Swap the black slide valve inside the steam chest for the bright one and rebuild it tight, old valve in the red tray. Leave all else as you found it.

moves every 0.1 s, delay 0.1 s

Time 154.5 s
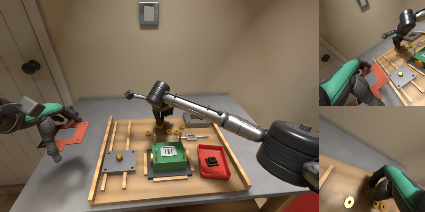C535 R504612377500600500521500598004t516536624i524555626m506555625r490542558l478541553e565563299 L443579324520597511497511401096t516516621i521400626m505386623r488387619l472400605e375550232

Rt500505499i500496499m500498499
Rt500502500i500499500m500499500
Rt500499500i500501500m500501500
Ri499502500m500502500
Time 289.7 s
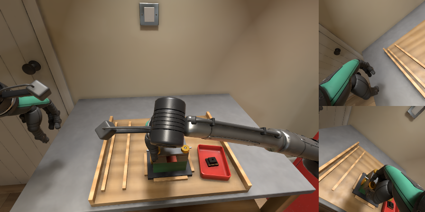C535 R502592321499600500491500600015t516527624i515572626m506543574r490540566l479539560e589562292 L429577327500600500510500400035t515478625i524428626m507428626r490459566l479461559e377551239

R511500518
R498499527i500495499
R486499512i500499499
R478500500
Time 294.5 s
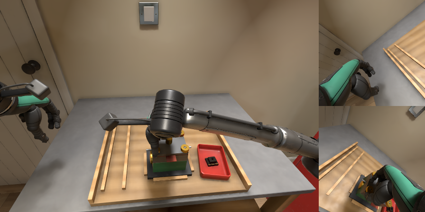C535 R497591327500600500490500600019t517521625i515568625m506543574r490540566l479539560e582562295 L429577327500600500510500400035t515478625i524428626m507428626r490459566l479461559e376551239

R503500474t500507499
R515499487t498500500
R522500499t498498501
R524500496t498497501
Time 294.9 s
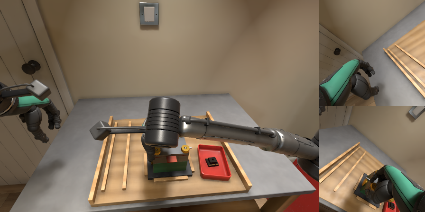C535 R499591322499600500490499600012t517528624i516569626m506543574r490540566l479539560e587562293 L429577327500600500510500400035t515478625i524428626m507428626r490459566l479461559e377551239

R520501498
R510500516t499499500i500494499
R498499524
R486499511i500499500
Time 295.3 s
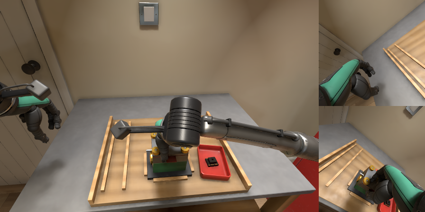C535 R505592325500600500491500600014t515526625i515568625m506543574r490540566l479539560e590562291 L429577327500600500510500400035t515478625i524428626m507428626r490459566l479461559e376551239

R478500499
R476500503e477498511
R480499502t505503500
R489499485t506508499
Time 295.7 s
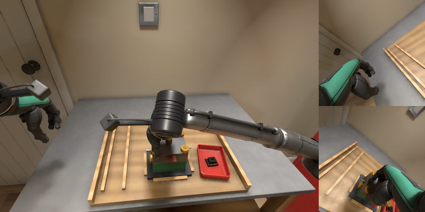C535 R497592327500600500490500600022t512518625i515568626m506543574r490540566l479539560e582562295 L429577327500600500510500400035t515478625i524428626m507428626r490459566l479461559e376551239

R502500477t504508499
R514500488t501502500
R521499500t499499500
R524500496
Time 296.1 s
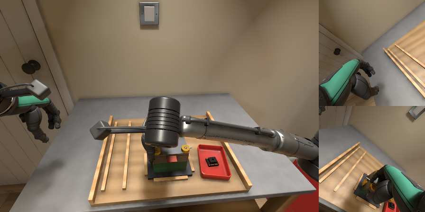C535 R499591322500600500491500600014t517527624i515569626m506543574r490540566l479539560e587562293 L429577327500600500510500400035t515478625i524428626m507428626r490459566l479461559e377551239

R520501498
R511500515
R498499524i500497499e496495503
R486500511e486496508
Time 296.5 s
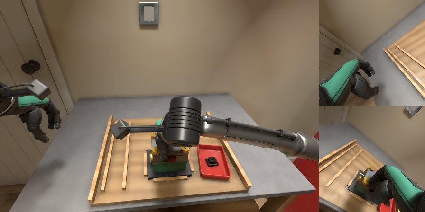C535 R505592325500600500491500600015t515526624i515568626m506543574r490540566l479539560e590562291 L429577327500600500510500400035t515478625i524428626m507428626r490459566l479461559e376551239

R479500499
R476500503t502501500i500501500
R480499502
R489499485t506509499
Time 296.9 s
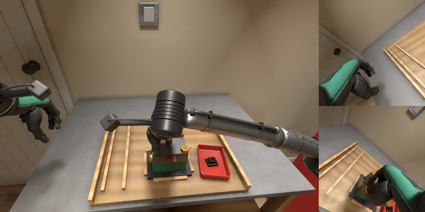C535 R497592327500600500490500600022t513518625i515568625m506543574r490540566l479539560e582562295 L429577327500600500510500400035t515478625i524428626m507428626r490459566l479461559e376551239

R502500476t503508499
R514500488t501502500
R521499500t499499500
R524500496
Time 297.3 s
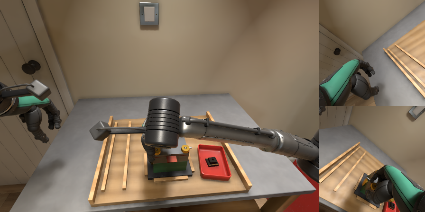C535 R499592322500600500490500600014t516527624i516570625m506543574r490540566l479539560e587563293 L429577327500600500510500400035t515478625i524428626m507428626r490459566l479461559e377551239

R520500498i499497500
R510500516i500494499e509495497
R498499524
R487500511i500499500
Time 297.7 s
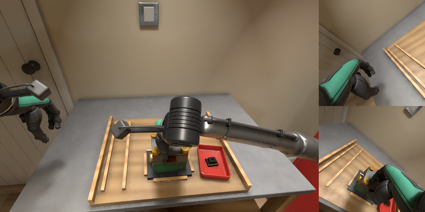C535 R505592325500600500491500600014t515526624i515568625m506543574r490540566l479539560e590561291 L429577327500600500510500400035t515478625i524428626m507428626r490459566l479461559e376551239

R479500499
R476499503
R479499501t506503500
R488499485t507508500
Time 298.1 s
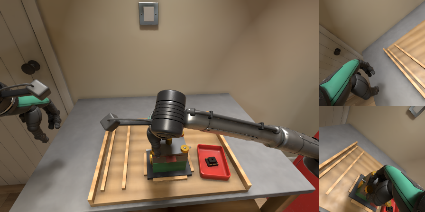C535 R497592327500600500490500600023t511518625i515568625m506543574r490540566l479539560e582562295 L429577327500600500510500400035t515478625i524428626m507428626r490459566l479461559e376551239

R501500477t504508500
R514500488t501502500
R518500503t499500500
R511500509
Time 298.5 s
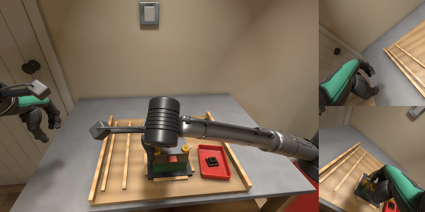C535 R499592321499600500490500600014t517527625i516569626m506543574r490540566l479539560e586563293 L429577327500600500510500400035t515478625i524428626m507428626r490459566l479461559e377551239

R504496507t499499500e502494501
R499487503t499499500e498491504
R499481501
R499480500
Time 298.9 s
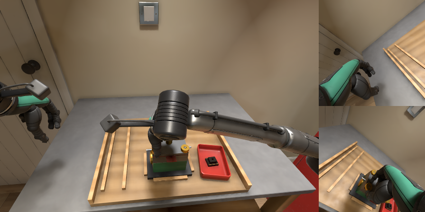C535 R501588324500600500490500600014t515526625i515568625m506543574r490540566l479539560e586560293 L429577326500600500510500400035t515478625i524428626m507428626r490459566l479461559e377551239

R501485500
hold
R500498500
hold
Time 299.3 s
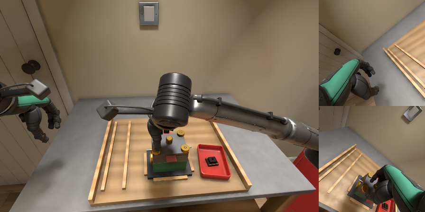C535 R501583324500600500490500600015t515526625i515568625m506543574r490540566l479539560e586558294 L429577327500600500510500400035t515478625i524428626m507428626r490459566l479461559e377551239

hold
Rt500499500i500501500m500500501
Rt500492501i501510502m499501510
Rt500479502i503522502m499508530
Rt500469500i506530500m498535546
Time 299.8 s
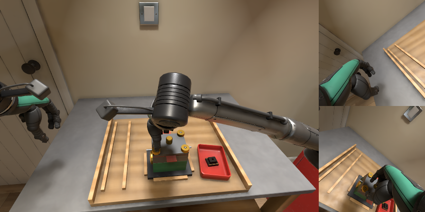C535 R501584324500600500490500600022t515521625i516575627m506543581r490540566l479539560e585558294 L429577327500600500510500400035t515478625i524428626m507428626r490459566l479461559e377551239

Rt500471497i505525497m501555538
Ri505515496m501550519
Rm501531503
hold
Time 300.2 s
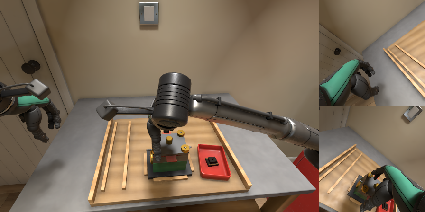C535 R501584324500600500490500600095t515490623i522601626m506598626r490540566l479539560e585558294 L429577327500600500510500400035t515478625i524428626m507428626r490459566l479461559e377551239

hold
Rm500502500
hold
Rt500507501i501501499m500497500
R500500500500497500500t500512501i501495499m500491500
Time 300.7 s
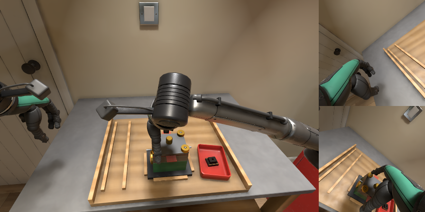C535 R501584324500600500490500600096t515488623i523601626m506606625r490540566l479539560e585558294 L429577327500600500510500400035t515478625i524428626m507428626r490459566l479461559e377551239

R500500500500492500500t500515501i501492499m500488500
R501500500500490500500t500513500i500492499m500488500
R501501499500489500500t500513500i500491499m500488500
R500501499500489500500t500514500i500488500m500488500
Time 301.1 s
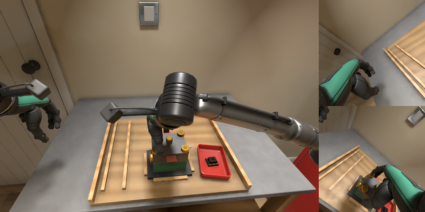C535 R501584324500600500478500598067t515507624i524590625m506590625r490540566l479539560e588559293 L429577327500600500510500400035t515478625i524428626m507428626r490459566l479461559e377551239

R500501500500489500500t500515500i500487500m500488500
R500501500500490500500t500512500i500487500m500488500
R500501500500490500500i500489500m500488500
R500501500500490500500t500501500i500495500m500495500
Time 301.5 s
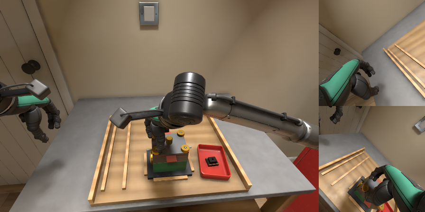C535 R501584324500600500463500593036t515523624i524574625m506575625r490540566l479539560e592559291 L429577327500600500510500400035t515478625i524428626m507428626r490459566l479461559e377551239

R500501500500489500500t500501500i500496500m500495500
R500501500500489500500t500502500i500499500m500499500r500500499
R500500500500490501500t499500500i500499500r500500499
R500501500500490501500t500502500i500499500m500499500
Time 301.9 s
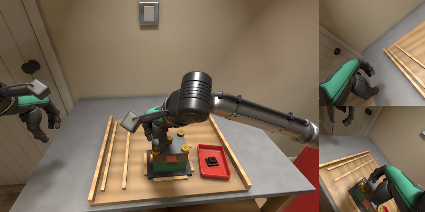C535 R501585324500600500450500586032t515524624i524571625m506571625r490540566l479539560e594559289 L429577327500600500510500400035t515478625i524428626m507428626r490459566l479461559e377551239

R501501500500490500500t500499500r500500501e507497496
R500501500500489500500t501500500
R500500500500489500500
R500501500500490500500
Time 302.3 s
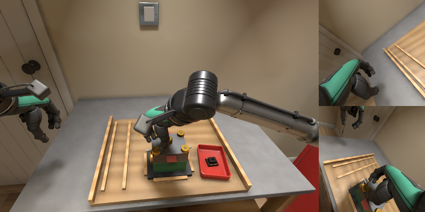C535 R501586324500600500437500578031t515524624i524570625m506570625r490540567l479539560e597559288 L429577327500600500510500400035t515478625i524428626m507428626r490459566l479461559e377551239

R500501500500490500500r500500499
R500501499500489500500
R501501500500489500500
R500501500500490501500
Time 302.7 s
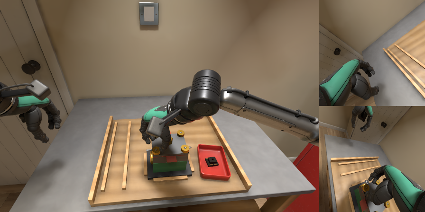C535 R501586324500600500427500568031t515524624i524570625m506570625r490540566l479539560e598559287 L429577327500600500510500400035t515478625i524428626m507428626r490459566l479461559e377551239

R500501500500490501500
R500500500500493500500
hold
hold
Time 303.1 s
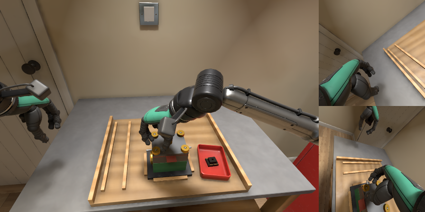C535 R501586324500600500420500559031t515524624i524570625m506570625r490540566l479539560e599559286 L429577327500600500510500400035t515478625i524428626m507428626r490459566l479461559e377551239

hold
R500507499
R500513499
R500514499
R500510500
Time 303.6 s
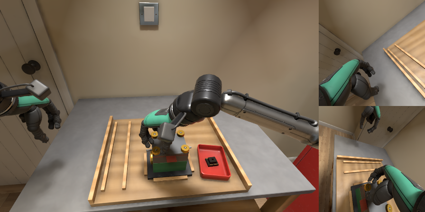C535 R501590324500600500420500560031t515524624i524570625m506570625r490540566l479539560e599561285 L429577327500600500510500400035t515478625i524428626m507428626r490459566l479461559e377551239

R500506500
hold
hold
Rt500503500i500498500m501497500
Rt500505500i500496500m501495500
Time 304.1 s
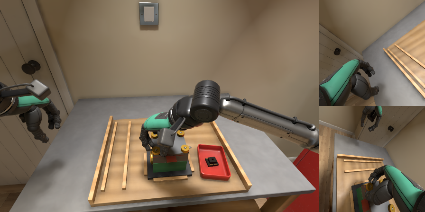C535 R501592324500600500420500560031t515524624i524570625m506570625r490540566l479539560e599562285 L429577327500600500510500400035t515478625i524428626m507428626r490459566l479461559e377551239

Ri500496500m500495500
Rt499504500i500495500m500495500
Rt499504500i500495500m500495500
Rt499500500i500495500m500495500
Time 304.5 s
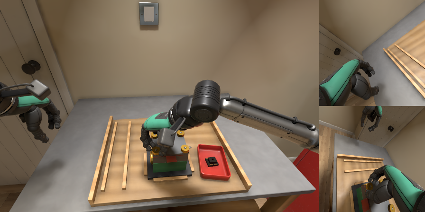C535 R501592324500600500420500560021t515528624i524565625m506565625r490540566l479539560e599562285 L429577327500600500510500400035t515478625i524428626m507428626r490459566l479461559e377551239

Rt500499500i500495500m500495500
Rt501507498i499497499m500497499
Rt502522493i498492497m499492496r500501498l500501498
Rt504533487i497486495m499487493r500500497l500500497
R500499499500502500500t504535484i498484493m499486492r500500497l501500497
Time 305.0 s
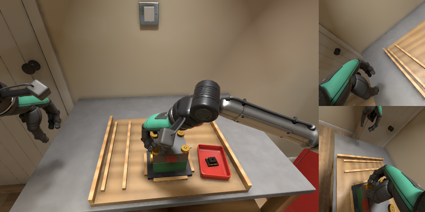C535 R501592324500600500420500560014t515531624i523562625m506560625r490541564l479539558e599562285 L429577327500600500510500400035t515478625i524428626m507428626r490459566l479461559e377551239

R500499500500512500500t504534485i498483493m499485492r500500497l501501498
R499499500500523500500i497482493r500500497l501501498
R499499500500533500500t506533485r500500497l500500498
R499499500500537500500i496484494r500500497l500500498e482500512
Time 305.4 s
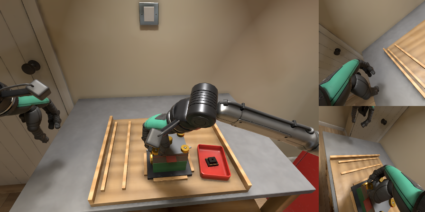C535 R501592324500600500440500580013t511532624i524560625m505560625r490540561l479540555e597563287 L429577327500600500510500400035t515478625i524428626m507428626r490459566l479461559e377551239

R500499500500536500500
R500499500500532500500t510534485r500501497l500501498
R500499500500526499500
R500499500500519499500
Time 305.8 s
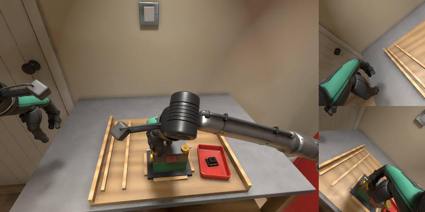C535 R501592324499600500481500598013t510532624i523560625m505560625r490541558l479541552e589563291 L429577327500600500510500400035t515478625i524428626m507428626r490459566l479461559e377551239

R500499500500511499500t511534485r500501499l500501499
hold
hold
Rt510526490i498488495m500488494
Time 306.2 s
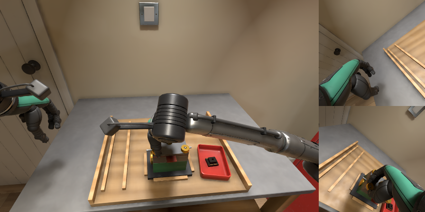C535 R501592324500600500490500600013t510532624i523560625m505560625r490542557l478542552e586564292 L429577327500600500510500400035t515478625i524428626m507428626r490459566l479461559e377551239

Rt503509498i499496499m500496499
Rt499500500i500501500m500501500
Rt499499500i500501500m500501500
Rt500499500i500502500m500502500
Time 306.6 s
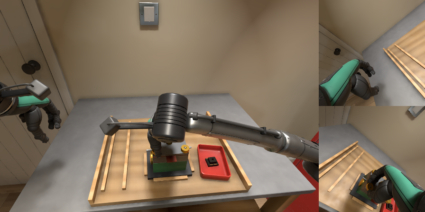C535 R501592324500600500490500600017t510529624i524562625m505562625r490542557l478542552e586564292 L429577327500600500510500400035t515478625i524428626m507428626r490459566l479461559e377551239

Rt500498500i500502500m500502500
Rt501495500i500506500m500505500r500499502l500499501
Rt503493500i500507500m500506500r500500504l500500503
Rt504496500m501505500r500499503l500498505
Rm501503500r500499506l500499503
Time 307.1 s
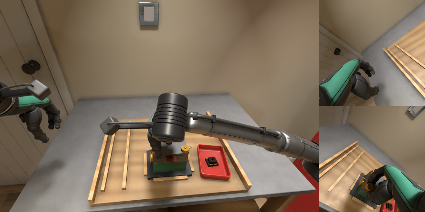C535 R501592324500600500490500600029t512524624i524568625m505568625r490541559l478541554e586564292 L429577327500600500510500400035t515478625i524428626m507428626r490459566l479461559e377551239

R500498500t502500500
R500490500r500500504l501499503
R501481501t501500500
R504478503500496500500r500500502
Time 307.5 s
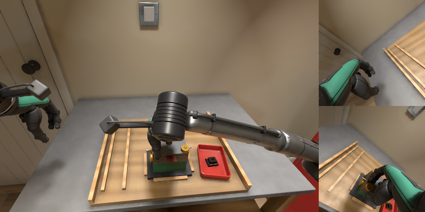C535 R501589324500600500490500600031t514523624i524570625m506570625r491540565l479539557e585562293 L429577327500600500510500400035t515478625i524428626m507428626r490459566l479461559e377551239

R508481507500490500500l500500501
R512487510501486500500l500500501
R514493512500484501500
R514497512500482501500e525495487
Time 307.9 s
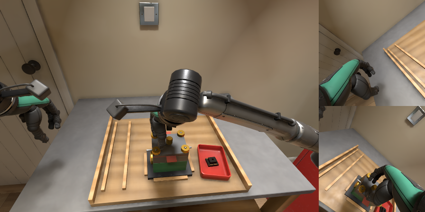C535 R504583326501600500479500598031t515523624i524570625m506570625r491540566l479539559e590560292 L429577327500600500510500400035t515478625i524428626m507428626r490459566l479461559e377551239

R514499513500482500500e523495487
R514500513500483500500
R515500513500483500500
R515500512500482500500
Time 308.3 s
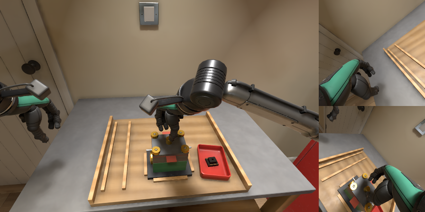C535 R510582332500600500452500588031t515523624i524570625m506570625r491540566l479539559e600558285 L429577327500600500510500400035t515478625i524428626m507428626r490459566l479461559e377551239

R515501512500482500500
R514503512500483500500
R514506513500483500500
R514508513500483501500
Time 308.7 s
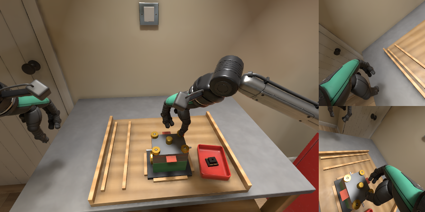C535 R516583337501600500432501573031t515523624i524570625m506570625r491540566l479539559e605558282 L429577327500600500510500400035t515478625i524428626m507428626r490459566l479461559e377551239

R512509511500484501500
R508507506501490500500
hold
R500500500500500500500
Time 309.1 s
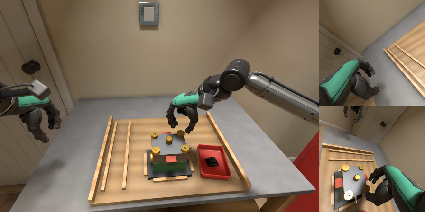C535 R520586341500600500420500559031t515523624i524570625m506570625r491540566l479539559e606559280 L429577327500600500510500400035t515478625i524428626m507428626r490459566l479461559e377551239

hold
hold
R501507500
R501513500
